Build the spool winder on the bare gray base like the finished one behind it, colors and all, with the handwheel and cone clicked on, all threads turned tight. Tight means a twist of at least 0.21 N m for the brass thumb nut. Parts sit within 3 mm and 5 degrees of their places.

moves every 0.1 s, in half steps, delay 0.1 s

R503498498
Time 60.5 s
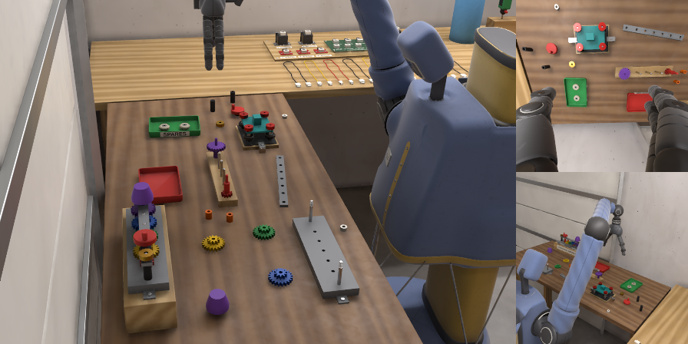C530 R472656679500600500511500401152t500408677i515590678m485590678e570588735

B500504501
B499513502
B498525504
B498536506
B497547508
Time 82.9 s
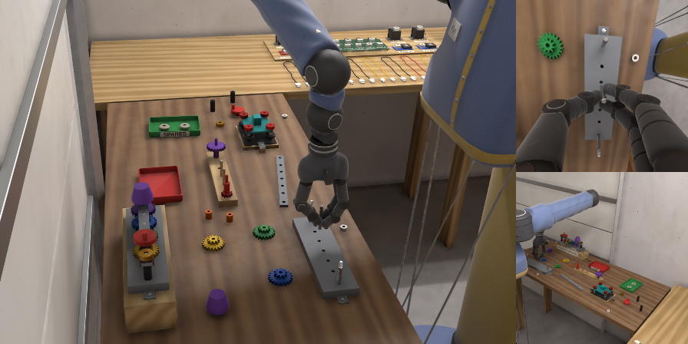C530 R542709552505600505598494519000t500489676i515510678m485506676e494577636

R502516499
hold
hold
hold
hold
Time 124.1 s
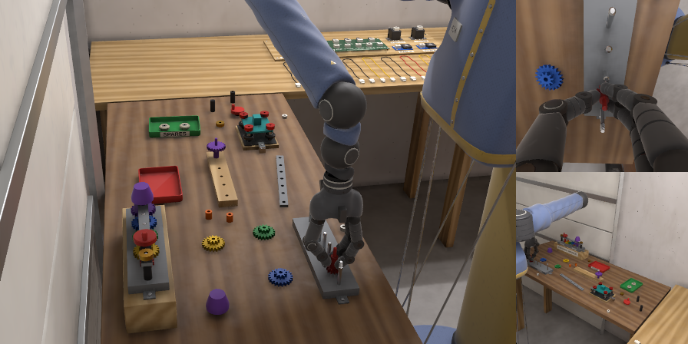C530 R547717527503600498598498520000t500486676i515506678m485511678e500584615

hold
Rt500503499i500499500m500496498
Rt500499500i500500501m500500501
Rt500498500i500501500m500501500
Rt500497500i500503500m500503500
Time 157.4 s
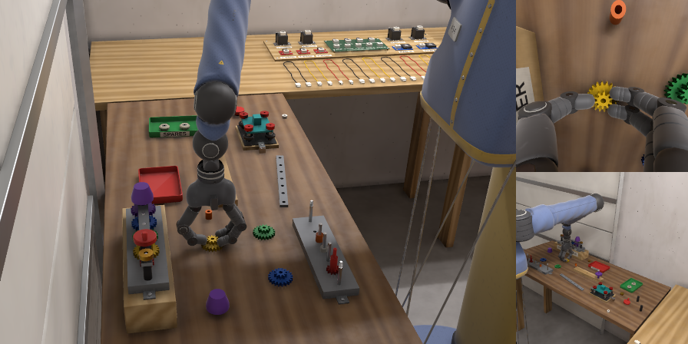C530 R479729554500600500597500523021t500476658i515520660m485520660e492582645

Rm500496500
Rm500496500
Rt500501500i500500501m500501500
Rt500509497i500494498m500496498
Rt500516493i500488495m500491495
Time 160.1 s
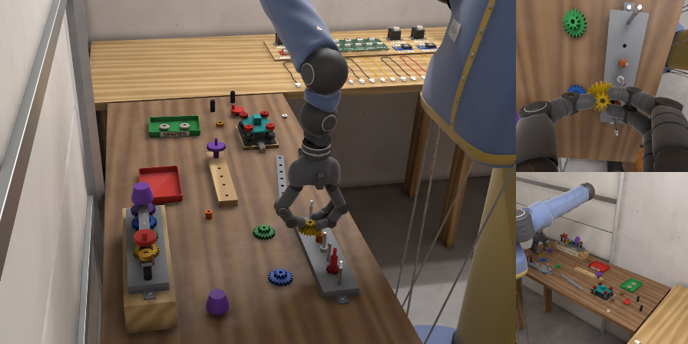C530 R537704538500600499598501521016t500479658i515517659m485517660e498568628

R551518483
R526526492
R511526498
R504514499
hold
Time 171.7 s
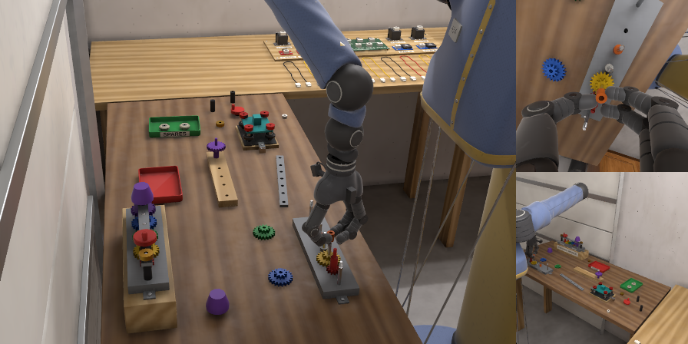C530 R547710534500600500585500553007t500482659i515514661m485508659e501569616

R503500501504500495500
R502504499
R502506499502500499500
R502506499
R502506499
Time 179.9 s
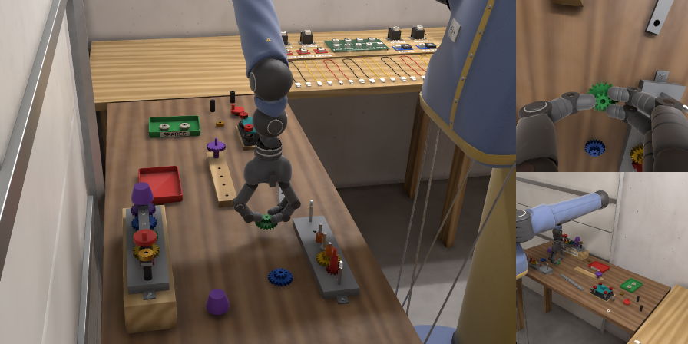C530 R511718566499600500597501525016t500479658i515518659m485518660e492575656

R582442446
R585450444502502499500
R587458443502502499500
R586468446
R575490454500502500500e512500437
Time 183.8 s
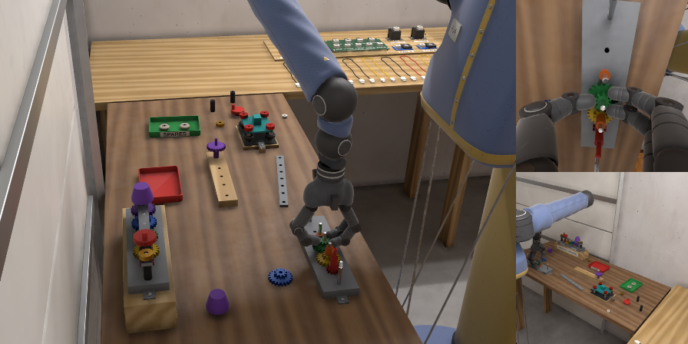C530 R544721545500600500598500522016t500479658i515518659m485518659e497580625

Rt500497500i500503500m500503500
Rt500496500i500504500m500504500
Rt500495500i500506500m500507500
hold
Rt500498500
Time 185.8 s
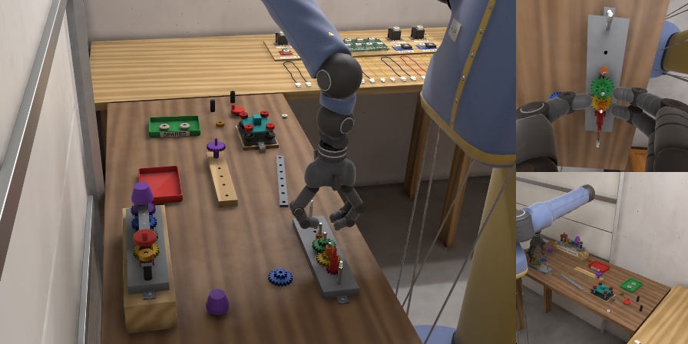C530 R544708546500600500598500522028t500474658i515524660m485524660e497571628

R496486579t500505498i500496499m500496499e488484573
R492496605500502500500t500499501i500500501m500500501e484492599
R491500621t500504499i500496499m500496499e484496615
R490502624t500498501i500501501m500501501e489496619
R492502623e494498623
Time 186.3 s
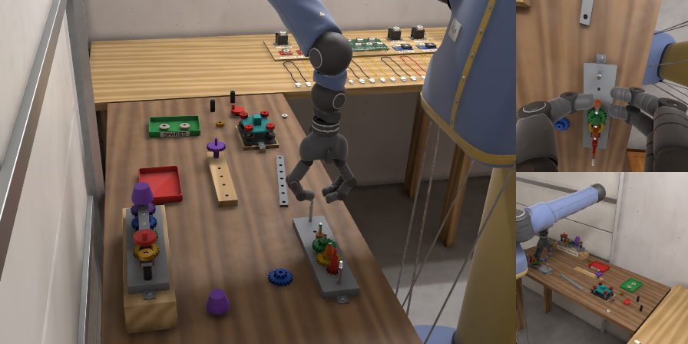C530 R541705572499600499598501521021t500478658i515521659m485521659e494566649

R493502621m500502501e499502627
R493502621e505502633
R493504621i500501500m500501500e513502637
R492502623e522504643
R492502623e530504645
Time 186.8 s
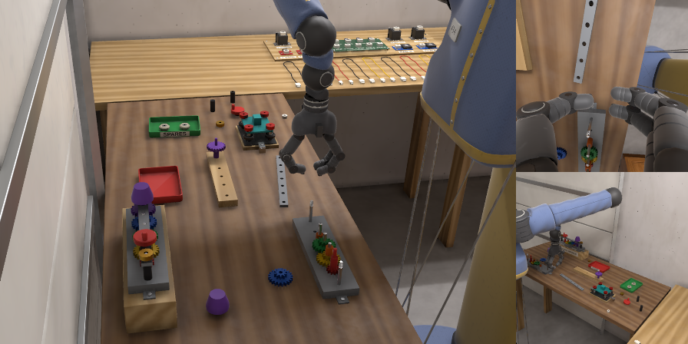C530 R538707605499600499598501521025t500476658i515523660m485523660e495566684

R492502623e541504650
R492502620e551508651
R493502617502502499500e562510650
R492502613e571510645
R494502611e581514643
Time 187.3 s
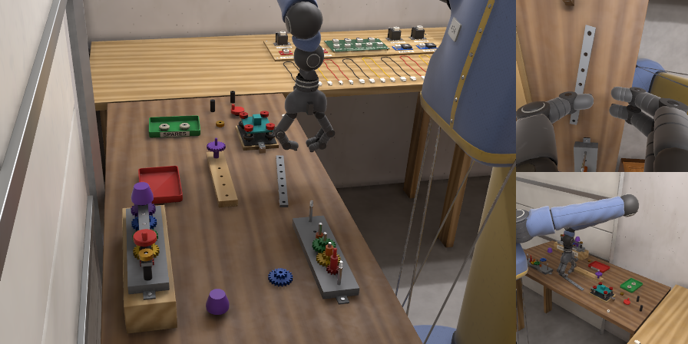C530 R535708639500600499598500521025t500476658i515523660m485523660e507567725

R493500610e591518639
R492500605e597520635
R492502605e604524623
R492502605e613528618
R492502605e620536610
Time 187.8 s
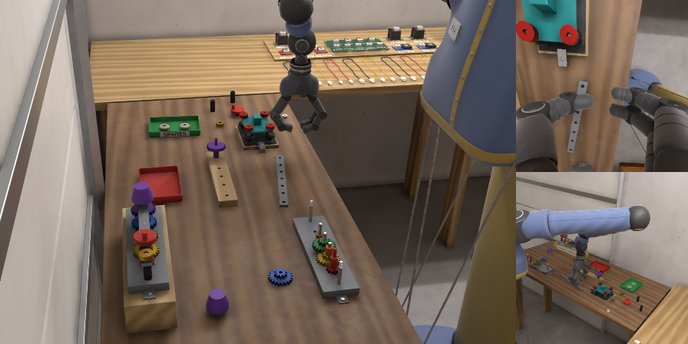C530 R532709669500600499598500521025t500476658i515523660m485523660e533572761

R492500605e624538603
R492500605e628544593
R492500605e630552582
R492502605e631560572
R492502605e628564560
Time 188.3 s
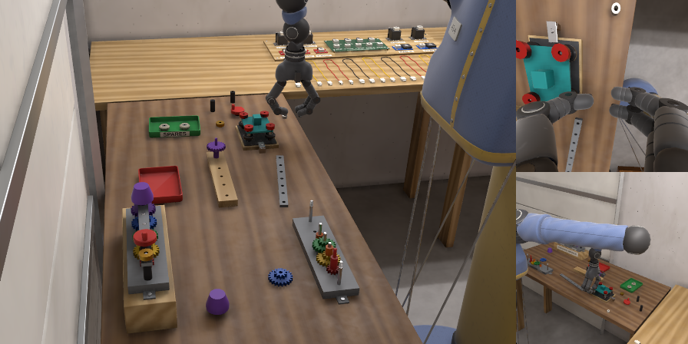C530 R530710699500600499598500521025t500476658i515523660m485523660e567583788

R491502604
R490508602
R491530592503502501500
R491550578
R494556557
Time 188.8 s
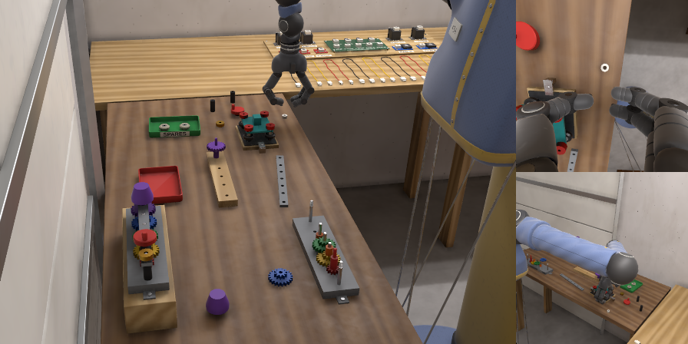C530 R527715726500600499598500520025t500476658i515523660m485523660e598600800

R497550535503500501500
R499538517
R501524504
hold
hold
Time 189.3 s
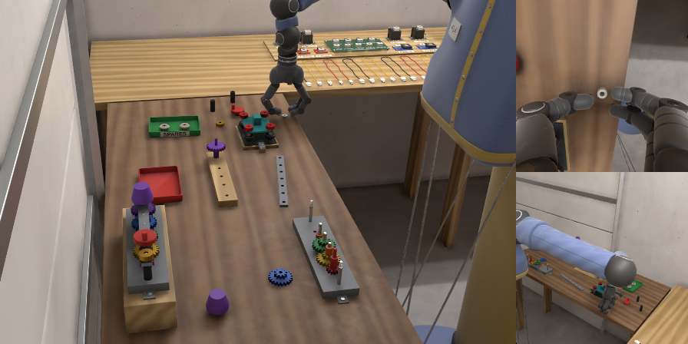C530 R527727733500600500598500520025t500476658i515523660m485523660e600602801

R502496499
hold
hold
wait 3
R501496497
hold
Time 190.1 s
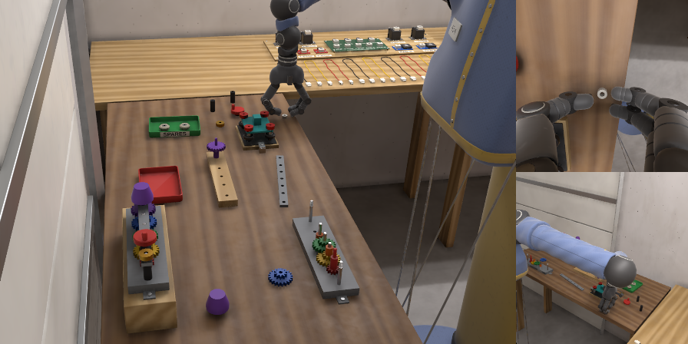C530 R526727733500600500598500520025t500476658i515523660m485523660e601603801

hold
R499496503e499496503
R497496507e501496502
Re503498501
hold
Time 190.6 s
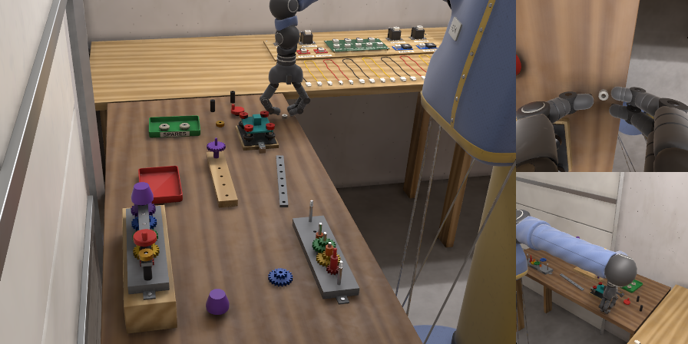C530 R526727734500600500598500520025t500476658i515523660m485523660e600602801

R502496499
hold
R502498499
R502508499500496500500
R502518499500494500500
R502520499
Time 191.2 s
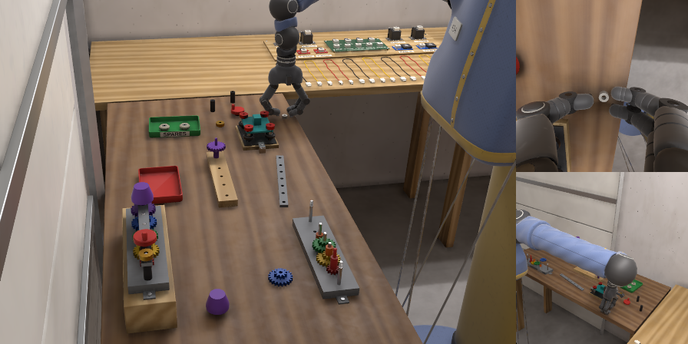C530 R526728734500600500598500522025t500476658i515523660m485523660e600601801

R502514499500498500500
R503506498
hold
Rt500500501
hold
Rt500504501i500497501m500497501
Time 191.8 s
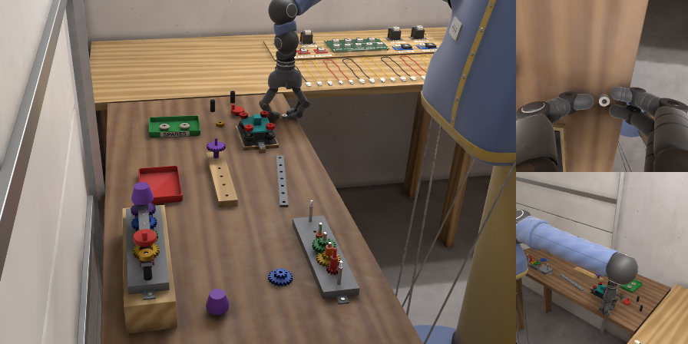C530 R525731734500600500597500523025t500476658i515523659m485523660e598601800

R503502498500504500500t500505501i500496501m500496501
R504502499500506500500m500495500
Rt500503500i500495500m500495500
R503502498500502500500t500503500i500495500m500495500
Rm500495500
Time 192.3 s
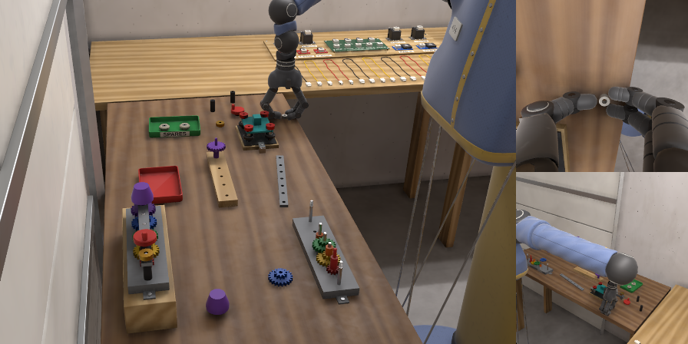C530 R525731734500600500598500521016t500481658i515519660m485518660e598601801

Rt500503501i500496501m500496501
R504502499t500503501i500496501m500496501
Rt500503501i500496501m500496501
Rt500504500i500495500m500495500
Rt500499500i500499500m500499500
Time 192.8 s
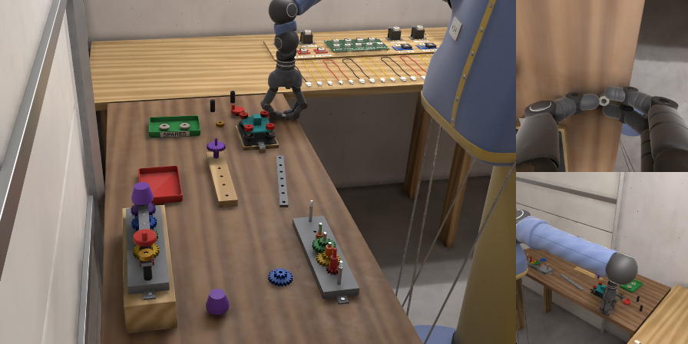C530 R525730734500600500598500520005t500484659i515513660m485512660e598601801

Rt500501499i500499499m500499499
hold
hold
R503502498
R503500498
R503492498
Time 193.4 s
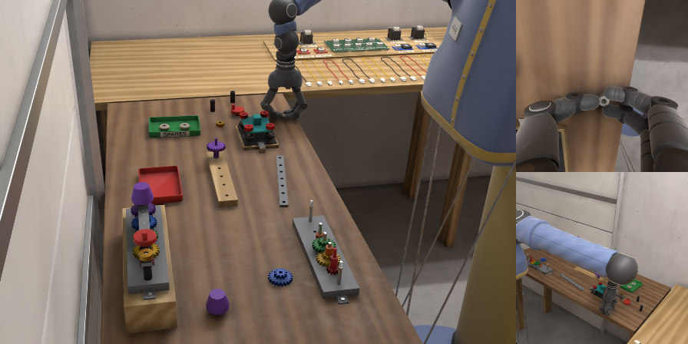C530 R525731734500600500598500520005t500485658i515512659m485511659e598601801

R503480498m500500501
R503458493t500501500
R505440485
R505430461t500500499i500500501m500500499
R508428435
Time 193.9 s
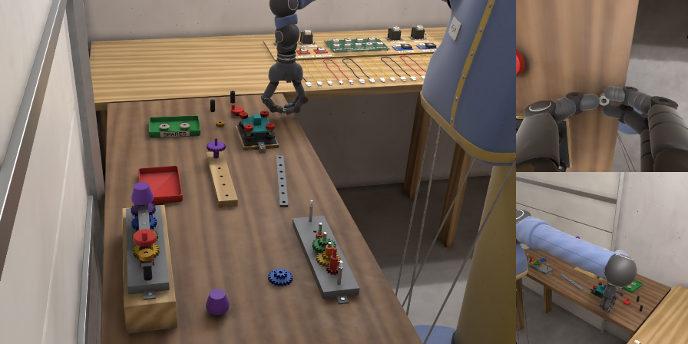C530 R526723733500600499598500520005t500485658i515512660m485512660e601601801

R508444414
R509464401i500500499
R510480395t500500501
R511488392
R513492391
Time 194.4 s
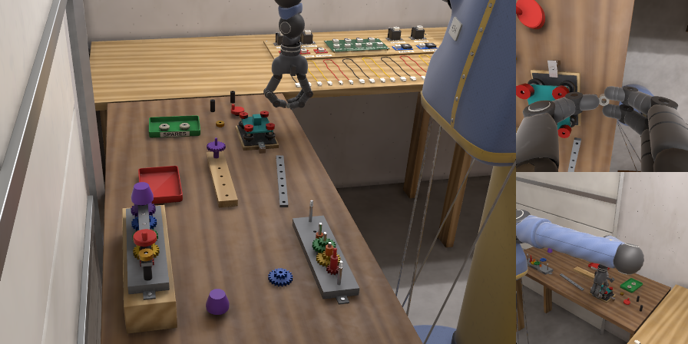C530 R528711710500600500598500520006t500484658i515513660m485512660e583594796

R513492391t500501500i500499500m500499500
R513492391498500501500
R513494391
R513494391e394480426
R511494392e395480416
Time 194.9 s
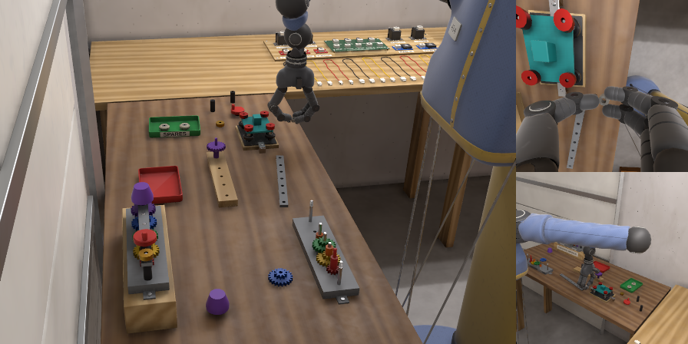C530 R531710681499600500598501520005t500484659i515512660m485511660e551587779

R510492391e399488408
R513492391e405490402
R514494393e412490402
R511494392e419492398
R511494392e426496393
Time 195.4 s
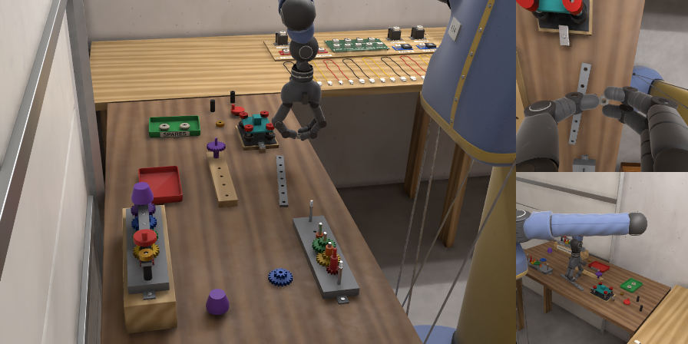C530 R533708652500600500598500520005t500484659i515512660m485511660e520582750

R511494392e433500391
R513494391e440500386
R514494393e448498391
R511492392e456498393
R511494392498500501500e463500388
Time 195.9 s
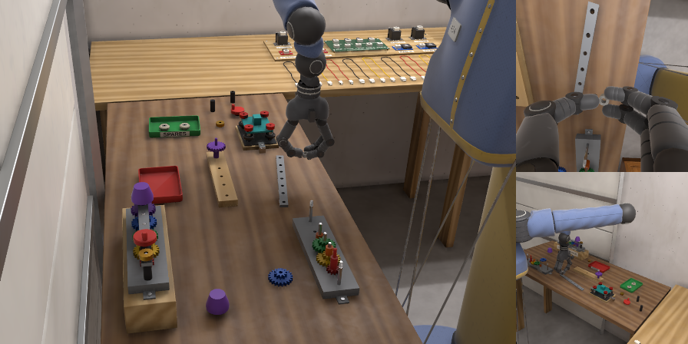C530 R536708625500600500598500520005t500484659i515512660m485511660e501580715

R511494392e469500394
R513494391e474504395
R513494391e480504396
R512494394e488502393
R512494394498500501500e493502397
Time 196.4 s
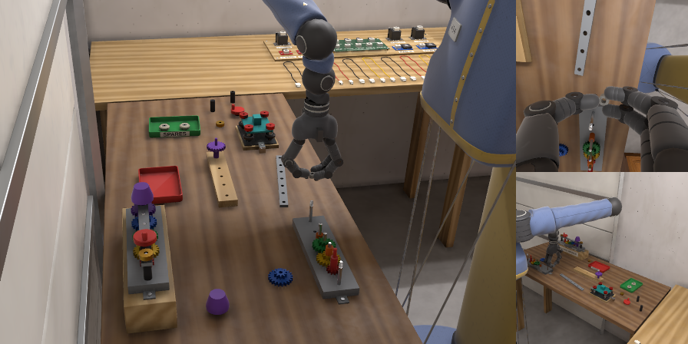C530 R539706593500600499598500520005t500484659i515512660m485511660e492579681

R511494392e495504405
R511494392e500506405
R511494392e504506407
R510494395e508506409
R512496401e511508414
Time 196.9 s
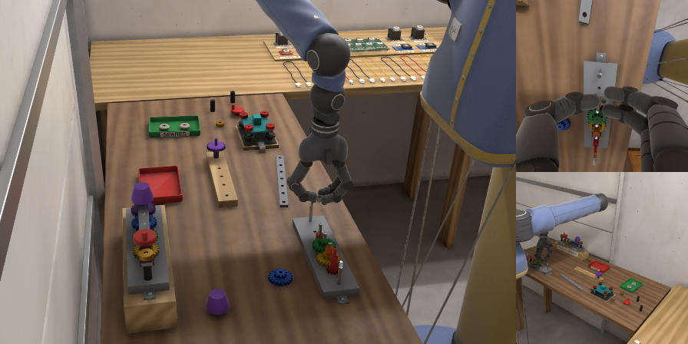C530 R541705564500600499598500520005t500484659i515512660m485511660e492580651

R510508417e508516432
R508524440e506526451
R505530468e503528472
R502528489e498524494
hold
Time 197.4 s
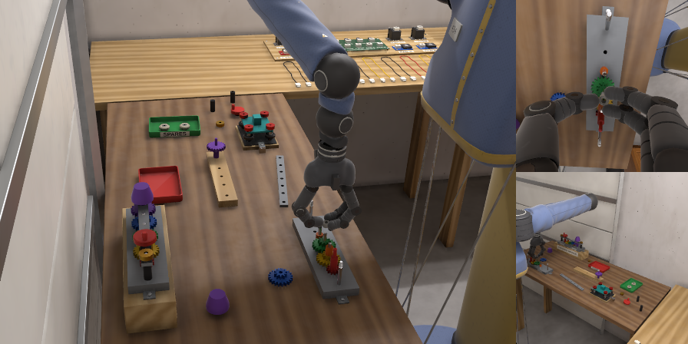C530 R543709545500600499598500520005t500484659i515512660m485511660e494584633

R504502499
R503498498498500501500
hold
hold
hold
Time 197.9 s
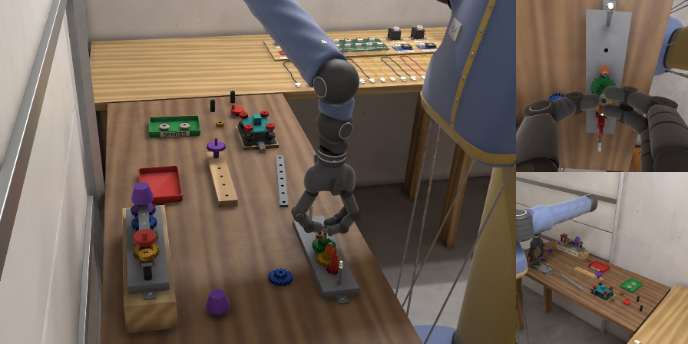C530 R543712545499600498598501520005t500484659i515512660m485511660e494585633

hold
R503500501
hold
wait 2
R503496498501500509500
R503494498500500519500e515458457
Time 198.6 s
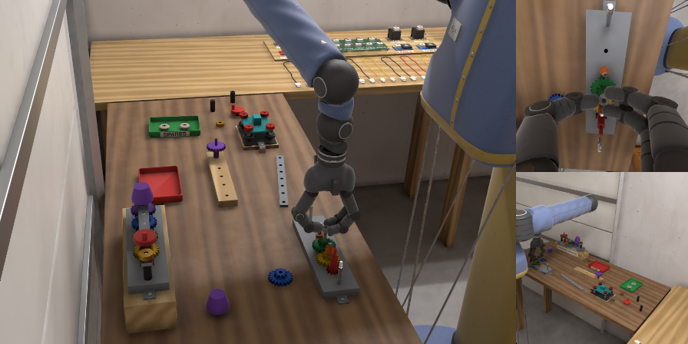C530 R543712545499600498598502520005t500484659i515512660m485511660e494586633

R503494498500500522500e524434441
R503494498500500522500
hold
R501498502501500504500
hold
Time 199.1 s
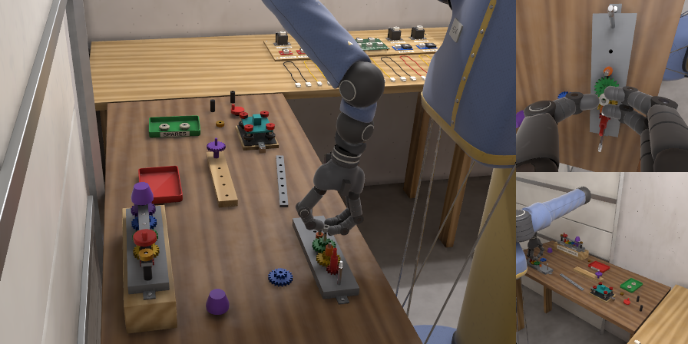C530 R543711545483599498597517519005t500484659i515512660m485511660e499575621

hold
hold
hold
hold
hold
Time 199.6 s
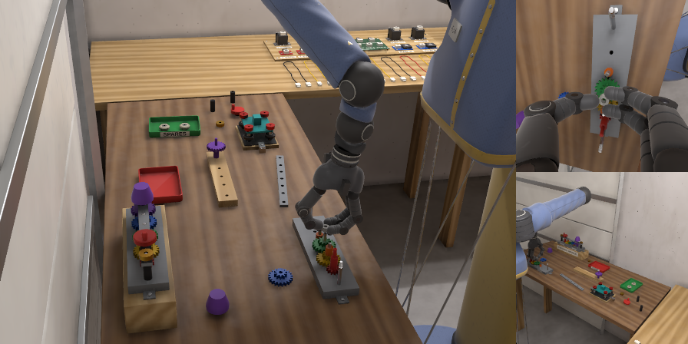C530 R543711545483599498597517520005t500484659i515512660m485511660e499575621

R502500499
R502502499
R502504499
R503504498
R503504498
R503504501
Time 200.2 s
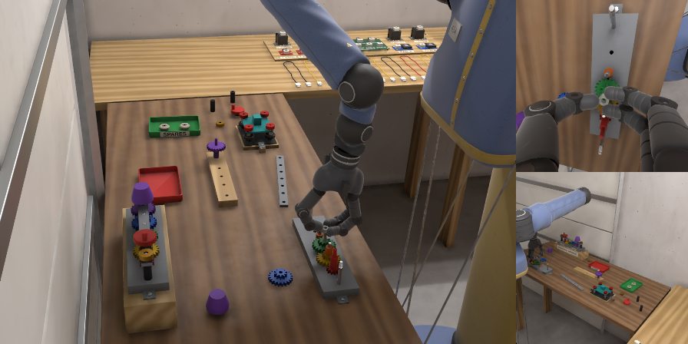C530 R543712545483599498597517520005t500484659i515512660m485511660e499576620

R503504501
R502506499
R503506498
hold
hold
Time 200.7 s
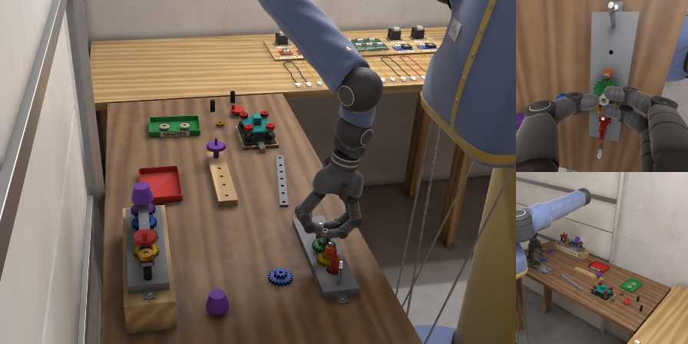C530 R543714545483599498597517520005t500484659i515512660m485511660e498577620

R502498499
hold
R502500499
R502508499
R503516498e501510494
R503516498
R502512499
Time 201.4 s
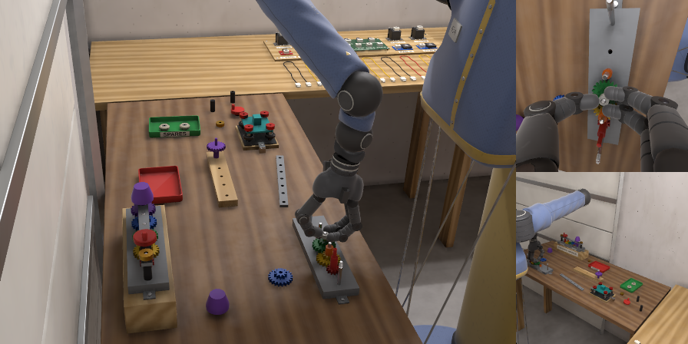C530 R543717545483599498597517520005t500484659i515512660m485511660e499579619

hold
hold
R502498499
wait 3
Rt500499500i500501500m500501500
Rt500497500i500503500m500503500
Rt500496500i500504500m500504500
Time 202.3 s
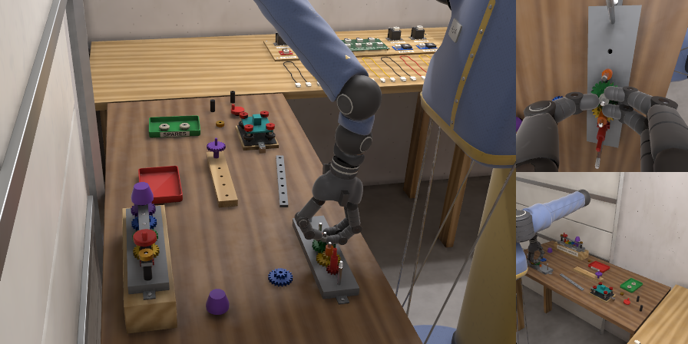C530 R543718545483599498597517520006t500484659i515512660m485511660e498580619

Rt500495500i500505500m500505500
Rt500489500i500512500m500513500
Rt500491500
hold
Rm500505500
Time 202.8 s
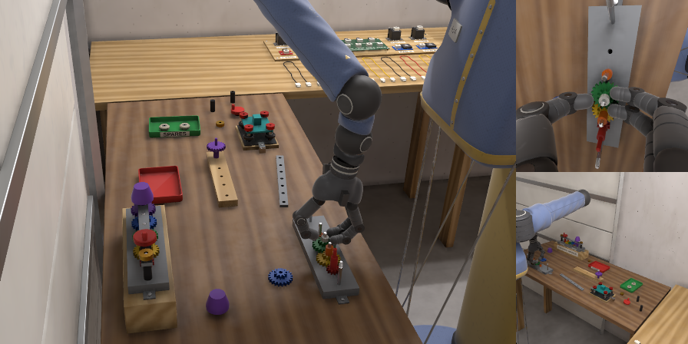C530 R543718545483599498597517520027t500474659i515523660m485523660e498580619

Rm500502500
Ri500501500
R502496499
R502480499
R501460497
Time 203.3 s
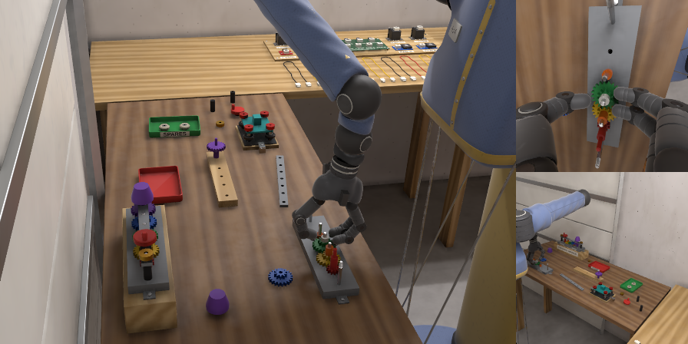C530 R543717545483599498597517520033t500471659i515527660m485527660e498580619

R490440488502508499500
R474434474502522496500
R446464454499546491500
R426506438498566487500e492536505
R421540437496574486500e489566502
